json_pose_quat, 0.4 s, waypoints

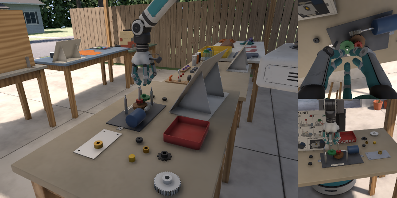R 690 74 147, 0 0 -100, 81 59 0, 30, tips 0 -23 146, 22 -7 147, 14 18 146, -14 19 147, -22 -8 146. Camera 44 775 438, 61 -70 -37, -76 -65 -3
{"arm": {"position": [0.690, 0.074, 0.147], "rotation": [0.002, -0.455, -0.890, -0.002], "gripper": 0.030, "thumb": [0.000, -0.023, 0.146], "index": [0.022, -0.007, 0.147], "middle": [0.014, 0.018, 0.146], "ring": [-0.014, 0.019, 0.147], "little": [-0.022, -0.008, 0.146]}}

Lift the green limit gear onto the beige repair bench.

{"arm": {"position": [0.690, 0.074, 0.092], "rotation": [0.000, -0.455, -0.890, -0.002], "gripper": 0.026, "thumb": [0.000, -0.021, 0.146], "index": [0.019, -0.006, 0.147], "middle": [0.012, 0.016, 0.146], "ring": [-0.011, 0.016, 0.146], "little": [-0.020, -0.006, 0.146]}}
